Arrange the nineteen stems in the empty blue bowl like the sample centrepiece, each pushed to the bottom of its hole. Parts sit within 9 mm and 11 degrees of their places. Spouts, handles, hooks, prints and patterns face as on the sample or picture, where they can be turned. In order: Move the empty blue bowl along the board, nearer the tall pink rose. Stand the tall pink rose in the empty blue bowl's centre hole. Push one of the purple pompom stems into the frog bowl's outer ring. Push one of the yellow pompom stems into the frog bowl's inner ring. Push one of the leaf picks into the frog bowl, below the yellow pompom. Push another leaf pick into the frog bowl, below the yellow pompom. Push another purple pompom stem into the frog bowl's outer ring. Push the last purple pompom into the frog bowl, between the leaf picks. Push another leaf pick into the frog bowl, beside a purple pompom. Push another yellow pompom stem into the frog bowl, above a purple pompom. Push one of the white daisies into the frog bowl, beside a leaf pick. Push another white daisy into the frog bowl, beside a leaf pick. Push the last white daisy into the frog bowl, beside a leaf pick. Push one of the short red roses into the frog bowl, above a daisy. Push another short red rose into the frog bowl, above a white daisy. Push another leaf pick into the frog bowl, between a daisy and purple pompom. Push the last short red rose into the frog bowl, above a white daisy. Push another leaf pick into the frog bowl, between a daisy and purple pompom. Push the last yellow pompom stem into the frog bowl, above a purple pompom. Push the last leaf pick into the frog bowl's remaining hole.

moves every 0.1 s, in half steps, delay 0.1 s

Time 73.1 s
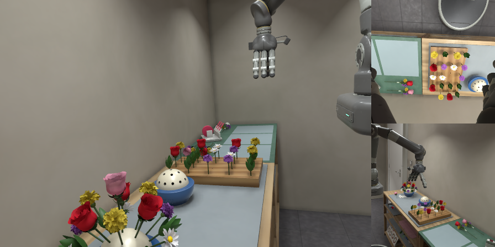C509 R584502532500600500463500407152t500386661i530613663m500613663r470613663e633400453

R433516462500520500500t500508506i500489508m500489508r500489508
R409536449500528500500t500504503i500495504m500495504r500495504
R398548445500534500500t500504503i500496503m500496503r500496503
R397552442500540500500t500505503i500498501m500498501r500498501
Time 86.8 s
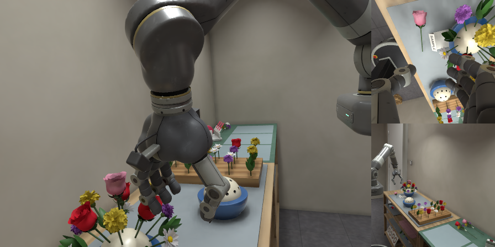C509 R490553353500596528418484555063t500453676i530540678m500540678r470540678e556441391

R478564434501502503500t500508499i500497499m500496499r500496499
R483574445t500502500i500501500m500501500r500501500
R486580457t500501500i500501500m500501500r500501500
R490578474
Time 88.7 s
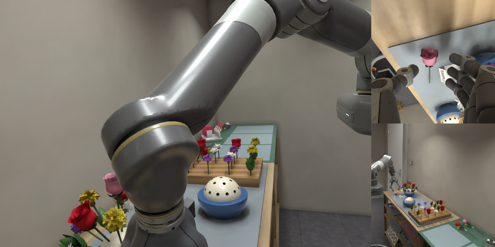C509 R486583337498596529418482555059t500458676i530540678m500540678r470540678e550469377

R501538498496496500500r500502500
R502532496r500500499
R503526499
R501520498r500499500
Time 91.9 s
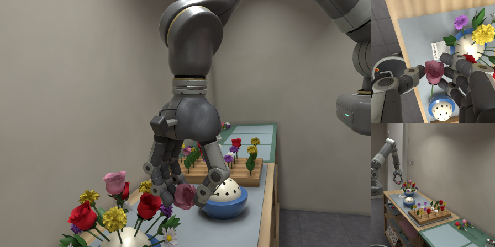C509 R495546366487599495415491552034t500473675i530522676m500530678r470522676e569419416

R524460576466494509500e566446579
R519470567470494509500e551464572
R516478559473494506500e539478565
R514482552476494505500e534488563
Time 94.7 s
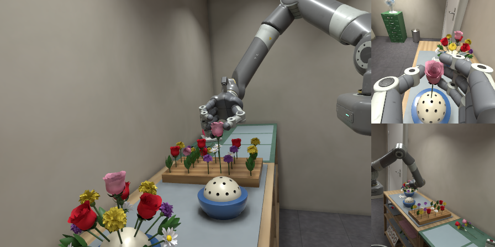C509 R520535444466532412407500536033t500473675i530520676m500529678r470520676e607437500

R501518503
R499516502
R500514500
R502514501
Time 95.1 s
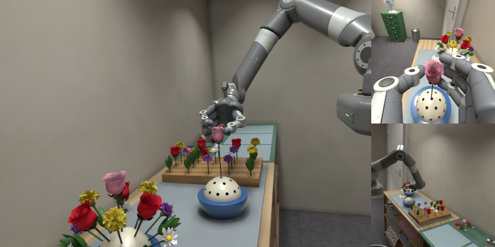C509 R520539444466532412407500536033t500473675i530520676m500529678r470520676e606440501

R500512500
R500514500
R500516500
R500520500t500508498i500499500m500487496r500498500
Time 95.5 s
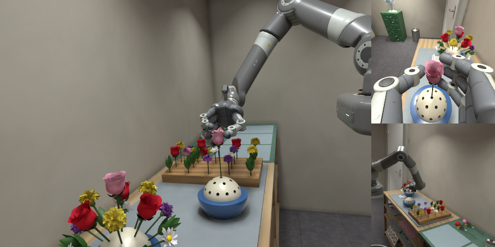C509 R520541444466532412407500536033t500473675i530520676m500529678r470520676e605442503

R500522500
R500522500
R500522500
R500524500
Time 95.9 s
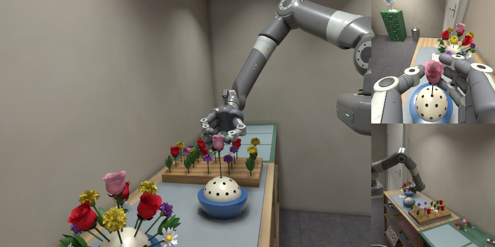C509 R520546444466532412407500536032t500473675i530520676m500529678r470520677e604445504

R502522501
R500512500
Rt500508498i500498500m500488497r500499500
hold
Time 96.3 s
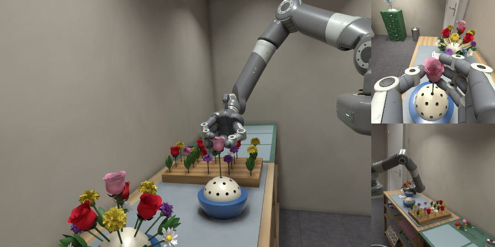C509 R520548444466532412407500536030t500474675i530519676m500528677r470518676e603447505

hold
R502502501t500504499i500499500m500494499
R502500501t500501500i500500499m500499500
R500498500t500499500i500502500m500501500r500502500
Rt500497500i500503500m500502500r500504500
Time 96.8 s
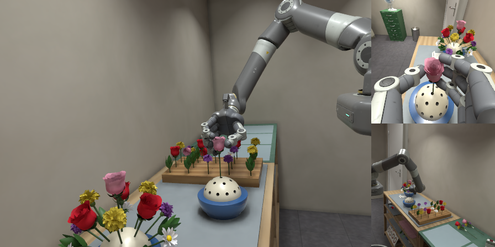C509 R520548444466532412407500536032t500474676i530520676m500529678r470518676e603447505

Rt500496499i500504500m500503499r500505500
Rt500494500i500509501m500506500r500510501
R500500500t500490500i500516501m500511500r500514501
Ri500513501m500508500r500513501
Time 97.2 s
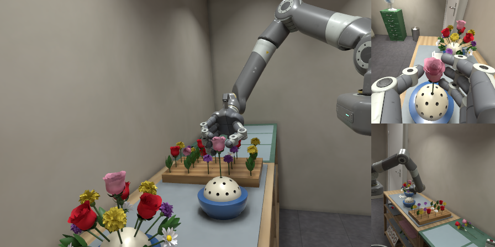C509 R520548444466532412407500536045t500467675i530529677m500535678r470528677e603446505

Ri500508501m500503500
Rm500498500
Rt500498500
R501498503
R506488516
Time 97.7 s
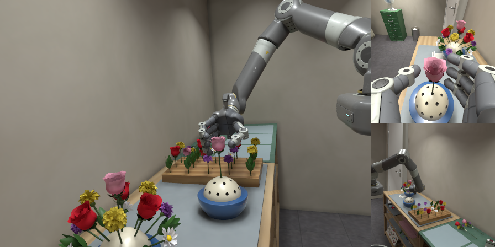C509 R520548444466532412407500536052t500461676i530537678m500537678r470536678e604446505

R512478532502500501500
R519472547507500499500
R522470560516500494500
R525478578532500488500
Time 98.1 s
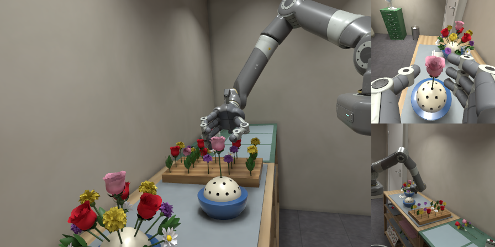C509 R523543452466536413407500537053t500461676i530537678m500537678r470536678e608438501

R528490591545500482500
R528500591552500481500
R525506587554500480500
R523508582556500481500
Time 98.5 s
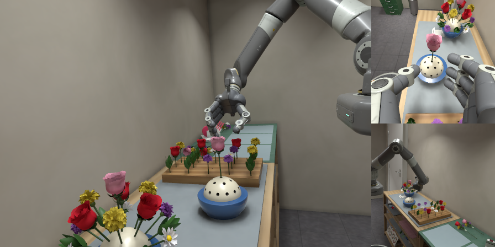C509 R530542472472567431407499537053t500461676i530537678m500537678r470536678e608422486

R523510578557500479500
R524514576557500479500
R522516575557500479500
R522518575557500479500
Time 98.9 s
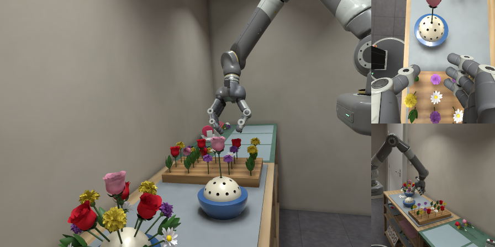C509 R536545491484592465407498537053t500461676i530537678m500537678r470536678e604412471

R520520574557500479500
R521524572554500480500
R521528572554500482500
R520534574552500481500
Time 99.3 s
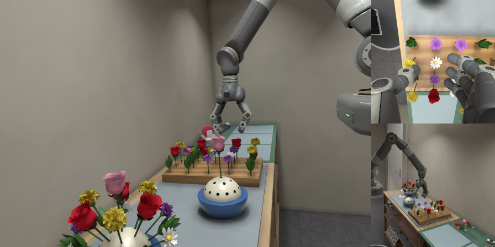C509 R540549506497600500407497537053t500461676i530537678m500537678r470536678e598410463

R521538572549500482500e428524471
R516540559541498485500e431528479
R509540539531498489500
R505530519518498495500
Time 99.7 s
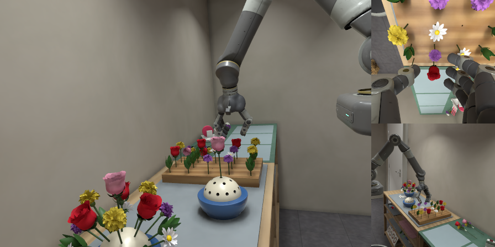C509 R545558523510593536407496536053t500461676i530537678m500537678r470536678e581416457

R502514505508500497500
hold
hold
hold
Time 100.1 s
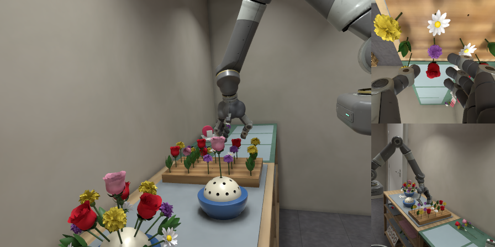C509 R546560525511591541407496535053t500461676i530537678m500537678r470536678e578418455

R500504500
R500516500
R497530501500498500500
R495538502
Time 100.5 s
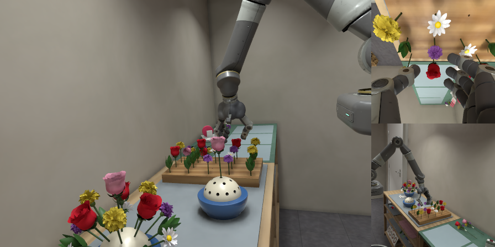C509 R546563525511591541407496535053t500461676i530537678m500537678r470536678e576420456

R497540501
R498536499
R500530500
R499528502t500503500i500498500m500499500r500499500
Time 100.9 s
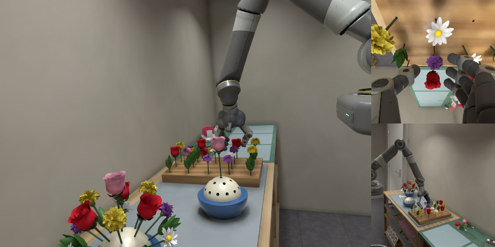C509 R545571525511591541406496535053t500461676i530537678m500537678r470536678e570425457

R500526500i500497500m500497500r500497500
R500516500t500511500i500489500m500489500r500489500
Rt500511500i500488500m500488500r500489500
Rt500507500i500494500m500493500r500494500
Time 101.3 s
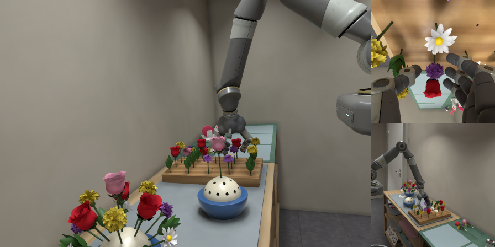C509 R545576526511591541406496535041t500467676i530530678m500531678r470530678e567428457

Rt500501500i500501500m500500499r500501500
R501500498t500504498i500501499m500498498r500501499
R501498498t500508497i500498499m500495498r500498499
R500482500i500497499
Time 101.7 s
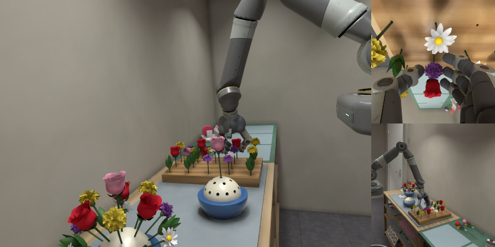C509 R545576525511591541406496535036t500471675i530527678m500530678r470527677e567427457

R500466500t500509497i500495499m500491498r500496499
R500456500t500508498
R500454500
R499452497502504501500m500490498r500498500
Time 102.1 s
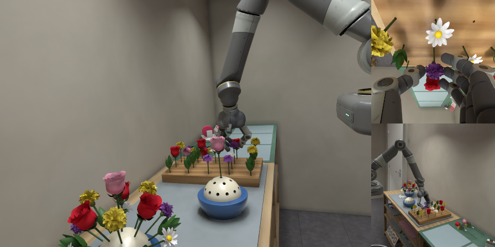C509 R545568525511591541406496534035t500473675i530523677m500531678r470524676e573421456

R501448494506510502500i500499500
R498434480508516506500t500508498m500489498
R494422463512524507500i500499500
R492418433518532510500
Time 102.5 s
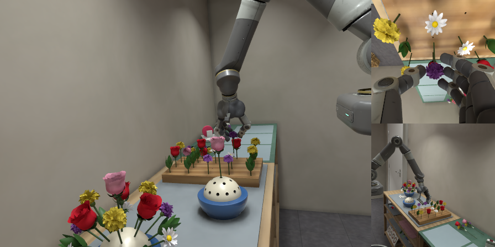C509 R545557523511589544409492540035t500473675i530522676m500531678r470522676e578416451

R490426408521536511500e536464417
R488442392522538514500e529474423
R486458387523540517500e516484428
R484472382527540518500
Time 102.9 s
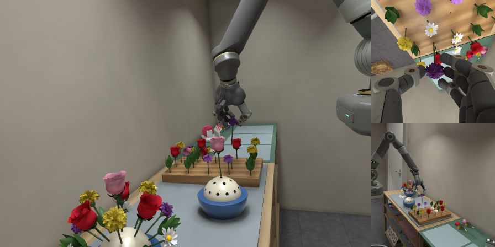C509 R543539502516583554427473562034t500473675i530521676m500531678r470522676e587407430

R482484375529542519500
R484492371530542522500i500499500m500487497r500499500
R484500371531540524500
R484506371532538527500
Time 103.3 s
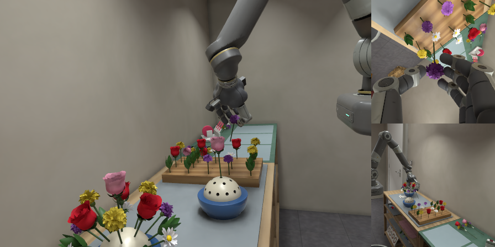C509 R539536475521573565455448573034t500473675i530521676m500531678r470522676e584409414

R481512372532536527500
R481518372530534526500
R482522375529532528500
R482526375527528527500
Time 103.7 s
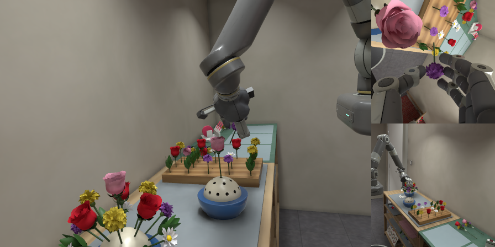C509 R535538447526561575488425565034t500473675i530520676m500531678r470521676e576418396

R482532376526524525500
R482538381525522524500
R480544385521518522500
R479552388511510514500
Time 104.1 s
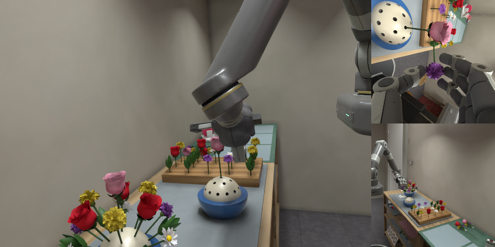C509 R531545420529551581515414548034t500473675i530520676m500531678r470521676e570435377

R478560395
R476574420500500500500e468582462
R475584452
R480572491
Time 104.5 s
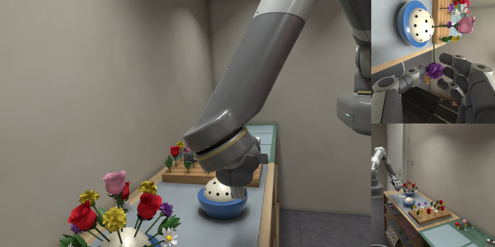C509 R527560399530548583520412544034t500473675i530520676m500531678r470521676e564453367

R487548516
R494524519
hold
R499500502
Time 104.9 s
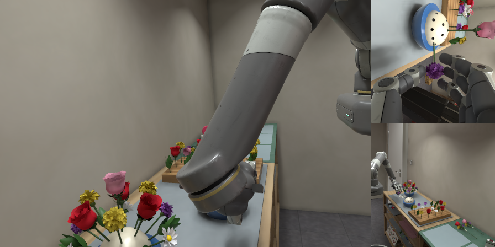C509 R524569400530548582519412544034t500473675i530520676m500531678r470521676e561458367

hold
hold
hold
R499504508
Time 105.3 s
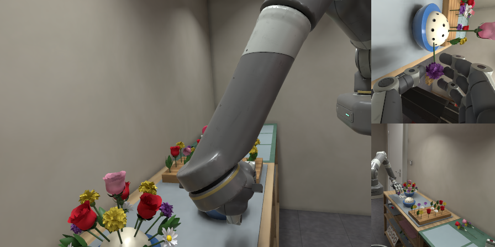C509 R524569400529549582519413545034t500473675i530520676m500531678r470521676e561458367

R497508516
R497510518
R498508514
R499508513
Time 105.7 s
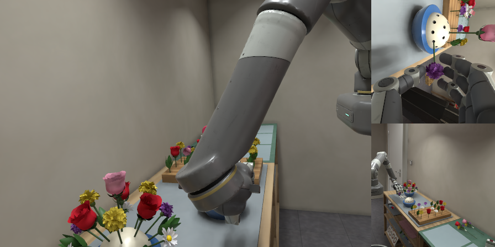C509 R524571403529549582519413545034t500473675i530520676m500531678r470521676e560458368

R499506513
R498506514
R499506513
R498508514
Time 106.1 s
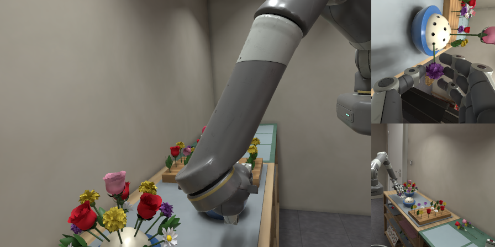C509 R523572406529549582519413545034t500473675i530520676m500531678r470521676e559459369

R498510519
R497510523
R498510521
R498506514
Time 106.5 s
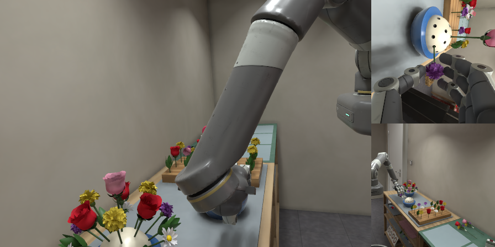C509 R523574409529549582519413545034t500473675i530520676m500531678r470521676e558460370

hold
hold
hold
R500500500
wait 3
Rt500505499m500492498
R499500502t500501500m500499500
Rt500499500i500501500m500501500r500501500
R500500504t500498500i500503500m500502500r500503500
Rt500496500i500505500m500503500r500505500
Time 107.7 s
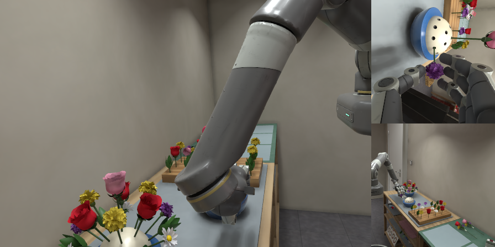C509 R523574410529549582519413545037t500472675i530521676m500532678r470521676e557460370

Rm500503500
Rm500502500
Rt500498500i500505501m500498500r500504501
Ri500505501r500504501
